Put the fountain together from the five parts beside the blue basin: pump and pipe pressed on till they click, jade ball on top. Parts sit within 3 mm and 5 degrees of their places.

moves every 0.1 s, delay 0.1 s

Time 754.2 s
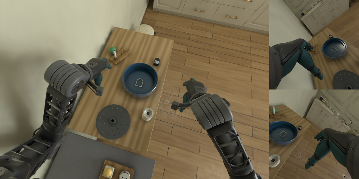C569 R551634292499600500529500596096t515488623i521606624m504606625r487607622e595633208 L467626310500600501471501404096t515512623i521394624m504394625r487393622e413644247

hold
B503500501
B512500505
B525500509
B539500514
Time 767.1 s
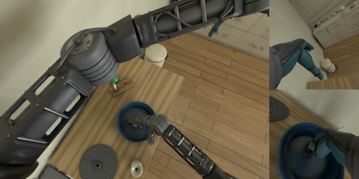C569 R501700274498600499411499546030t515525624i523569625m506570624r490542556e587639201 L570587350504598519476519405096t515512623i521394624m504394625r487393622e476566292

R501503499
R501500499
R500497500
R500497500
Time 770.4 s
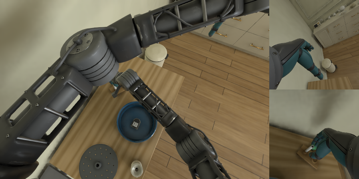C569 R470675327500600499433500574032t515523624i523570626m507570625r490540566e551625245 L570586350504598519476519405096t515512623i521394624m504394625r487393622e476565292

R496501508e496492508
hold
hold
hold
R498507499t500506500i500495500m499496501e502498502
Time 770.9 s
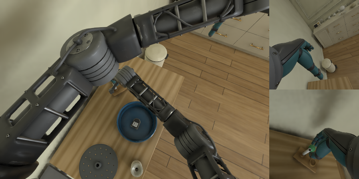C569 R469675329500600500434500575032t515523624i523570626m507570625r490540566e550623247 L570587350504598518476519405096t515512623i521394624m504394625r487393622e476565292

R497513497e503495504
R498517498t500502500i500498500m500498500e503494505
R499518499501500500500t500505499i500496499m500497499r500500499e501494505
R500517500t500504500i500493500m500494500r500500501e500496504
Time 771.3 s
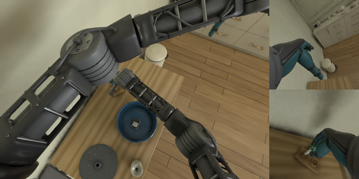C569 R468681328500600500434500575024t515528624i523566626m506567626r490540566e551621249 L570587350504598519476519405096t515512623i521394624m504394625r487393622e476565292

R500512500t500504500i500494500m500495500r500500501e500497503
R500506500t500503500i500494500m500495500
R500502500t500504500i500495500m500494500
Rt500504500
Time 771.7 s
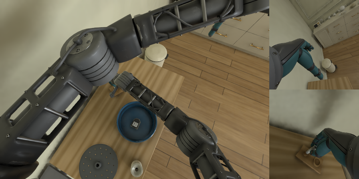C569 R468685328500600501434499575012t515533624i524558626m506560625r490540566e551620250 L570587350504598519476519405096t515512623i521394624m504394625r487393622e476565292

Rt500500499m500499500
Rt500505498i500497498m500499498r500500499
Rt501509497i499495498m500497498r500500497
Rt501511497m500496498
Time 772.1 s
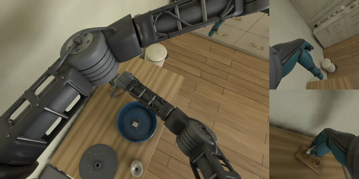C569 R468685328500600501434499575009t515533624i524556625m506558625r490540566e551621250 L570587350504598518476519405096t515512623i521394624m504394625r487393622e476565292

Rt501507498i499497499m500497499r500500497
R500499500t501506499r500500497
R500492500r500500497e504494505
R500482500r500500497e510487510
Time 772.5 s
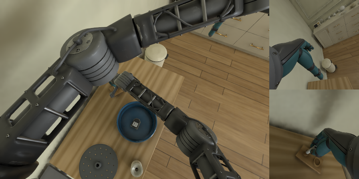C569 R468685328500600501434499575008t515534624i524556625m506558625r490541562e551620250 L570587350504598518476519405096t515512623i521394624m504394625r487393622e476565292

R502471499e516483513
R505466494t500506498r500501497e521486509
R514471477
R525480460499500500500
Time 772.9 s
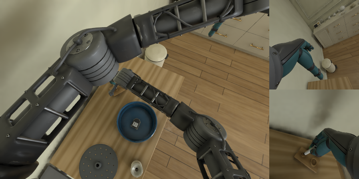C569 R469673326500600501434499575008t515534624i524556625m506558625r490541558e561615253 L570587350504598519476519405096t515512623i521394624m504394625r487393622e476565292

R533489450t501508497i499496498m500496498r499501499
R534492448t501509497
R533495448i499495498r500501499
R534498448499500499500r500501499e545503472
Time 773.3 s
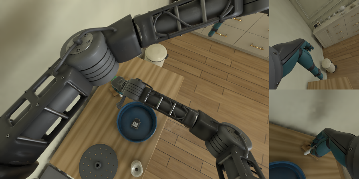C569 R482668306500600501434499575007t515535624i524556625m507558625r489542557e582619242 L570587350504598519476519405096t515512623i521394624m504394625r487393622e476565292

R534503449i499495499m499495498
R532507451
R527510456
R522511464
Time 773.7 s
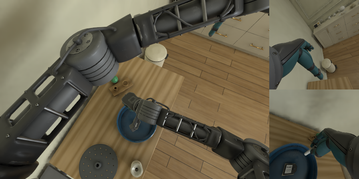C569 R496669285500600501434500575007t515535624i524556625m506558625r490543556e598620229 L570586350505598519476519405096t515512623i521394624m504394625r487393622e476565292

R516510475
R511507483
R506504491
hold
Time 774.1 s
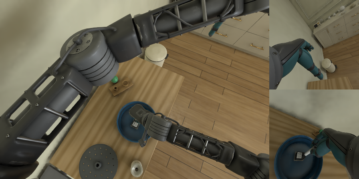C569 R502672275500600500434500575007t515535624i524556625m506557625r490543556e603620221 L570586350504598518476519405096t515512623i521394624m504394625r487393622e476565292

hold
hold
R500501500500500502500
R500502500500500504500
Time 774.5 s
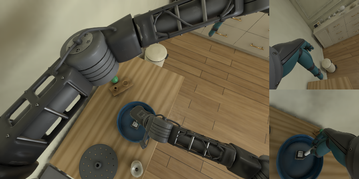C569 R502673275499600500434499575007t515535624i524556625m506557625r490543556e603620221 L570586350504598518476519405096t515512623i521394624m504394625r487393622e476565292

R500505500500500504500
R500506500
R500507500
R500506500
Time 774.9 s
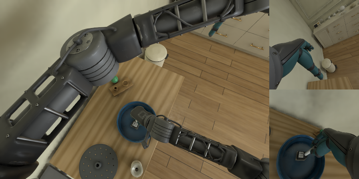C569 R502675275496600500434497575007t515535624i524556625m506557625r490543556e604620219 L570586350504598518476519405096t515512623i521394624m504394625r487393622e476565292

R500506500
R500506501
R500506500
R500505500
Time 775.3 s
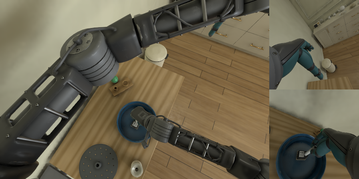C569 R502678275496600500434497575007t515535624i524556625m506557625r490543556e603621219 L570586350504598518476519405096t515512623i521394624m504394625r487393622e476565292

R500503500
R500502500
hold
hold
Rt500504499i499497499m500498499
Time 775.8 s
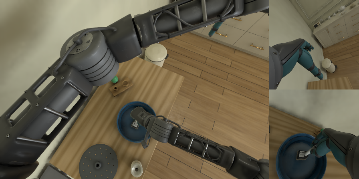C569 R502678275496600500434497575007t515535624i524556625m506557625r490543556e603621219 L570586350504598519476519405096t515512623i521394624m504394625r487393622e476565292

Rt500499500i500499500m500500501
Rt500498500i500502500m500502500
Rt500496500i500504500m500504500
Ri500504500m500504500
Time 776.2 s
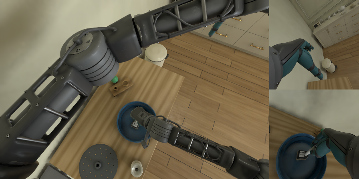C569 R502678275496600500434497575012t515532624i524558625m506560625r490543556e603622219 L570586350504598518476519405096t515512623i521394624m504394625r487393622e476565292

Rt500498500i500504500m500503500
Rt500500501i500505500m500502500r500498504
Rr500497506
R500496500i500502500r501497507
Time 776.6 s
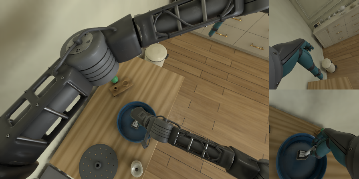C569 R502678275496600500434497575018t515530625i524563625m506563625r490541560e603622219 L570586350504598518476519405096t515512623i521394624m504394625r487393622e476565292

R500488500m501501500r500499506
R499483501500500499500t500499500r500500504e502493508
R498481503500500496500
R497485503500500496500
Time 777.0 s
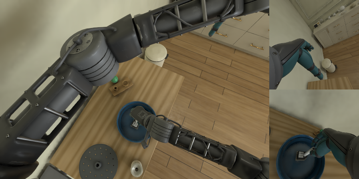C569 R502673276498600500434499575019t515530625i524564626m507564625r490540566e603619221 L570586350504598519476519405096t515512623i521394624m504394625r487393622e476565292

hold
R500498500
hold
R500500501t500506500i500495500m500495500
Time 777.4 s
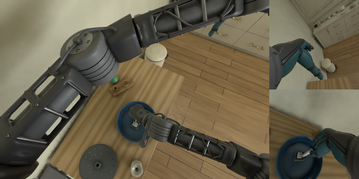C569 R501671276500600500434500575019t515529625i524564626m507564625r490540566e603619223 L570586350504598518476519405096t515512623i521394624m504394625r487393622e476565292

hold
Rt500506500i500494500m500495500
Rt500506500i500494500m500495500
Rt500506500i500494500m500495500
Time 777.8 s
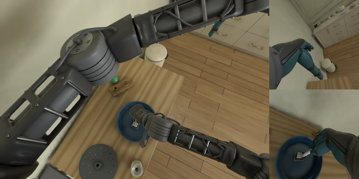C569 R501671276500600500434500575006t515537625i524557626m507557625r490540566e603619223 L570586350504598518476519405096t515512623i521394624m504394625r487393622e476565292

Rt500506500i500494500m500495500
R500501500i500495500m500495500
Rt500505498i499497499m499498499
R500501500t500510497i499495498m499496498r500501498
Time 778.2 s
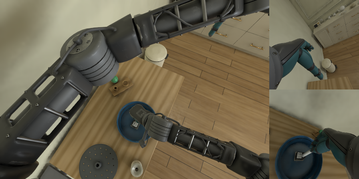C569 R501671276500600500434500575000t515542625i524551626m507552625r490540566e603619223 L570586350504598518476519405096t515512623i521394624m504394625r487393622e476565292

R500501500t500508497m500497498r500500497
R500503500t501505499i499497499m500498500r500500497
R500504500r500500497
R500505499
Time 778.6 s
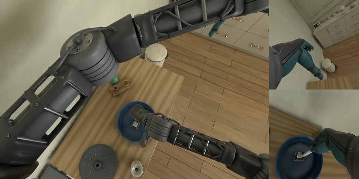C569 R501672276500600500434499575000t515543624i524551626m506552626r490540562e603620223 L570586350504598519476519405096t515512623i521394624m504394625r487393622e476565292

R501507498t501507497i499496498m500497498r500501498
R502509497t501509497i499495498m500496498r500501498
R502511496499500499500t502510496i499494498m500495497r500501497
R502512495
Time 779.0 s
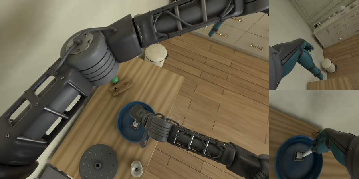C569 R501672276500600501434499575000t514545624i524551626m507554626r490542559e603620222 L570586350504598519476519405096t515512623i521394624m504394625r487393622e476565292

Rr500501497
R502508497m499493497
R500502499
R500495501
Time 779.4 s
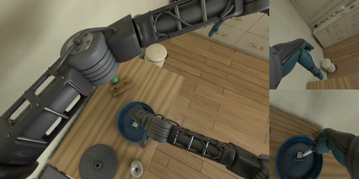C569 R502672276500600501434500575000t515545624i524551626m507554626r490543556e602620222 L570587350504598518476519405096t515512623i521394624m504394625r487393622e476565292

R500486501
R500483501
R500491500
hold
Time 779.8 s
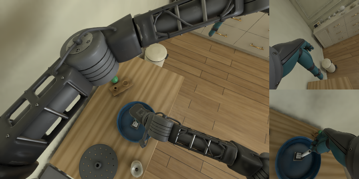C569 R502667276500600500434500575000t515545624i524551626m506552625r490543556e603619224 L570586350504598519476519405096t515512623i521394624m504394625r487393622e476565292

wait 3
Rt501505499i498497499m500497499r500501499
Rt500503499i499498499m500498499r500500501
Rr500499502
Rt501503499m500499499r500498504
Rt501504499i499497499m500498499
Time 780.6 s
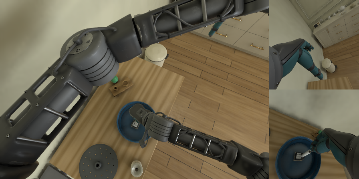C569 R502667276500600500434500575000t515544624i524551626m506552625r490542558e603619224 L570586350504598518476519405096t515512623i521394624m504394625r487393622e476565292

B497501500
Rr500500501 B489502500
B477504500
B464507501
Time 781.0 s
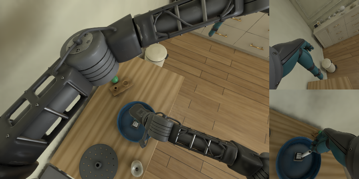C569 R502667276500600500434500575000t515544624i524551626m507552625r490541560e602619222 L570586350504598519476519405096t515512623i521394624m504394625r487393622e475565290

B453509501
Rm499499499 B445510501
Ri500498499 B439511501
B435512501
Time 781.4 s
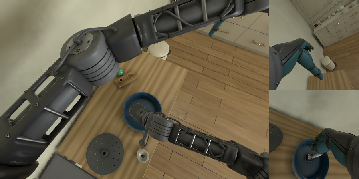C569 R502667276500600500434500575000t515544624i524551626m506553625r490541560e601619221 L570586350504598518476519405096t515512623i521394624m504394625r487393622e474565289

Rm500498499 B433512501
B434512501
Ri499497499 B439512501
B445511501
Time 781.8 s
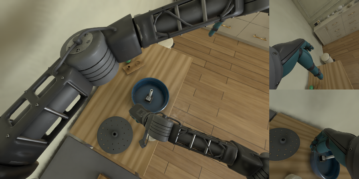C570 R502667276500600500434500575000t515544624i525552625m506553625r490541560e601619221 L570586350504598518476519405096t515512623i521394624m504394625r487393622e474565290

B454508501
B464506501
B475505501
B487503500
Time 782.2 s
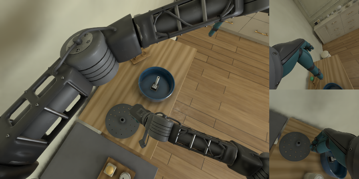C570 R502667276500600500434500575000t515544624i525551625m506553625r490541560e602619223 L570587350504598518476519405096t515512623i521394624m504394625r487393622e475565292

hold
hold
hold
hold
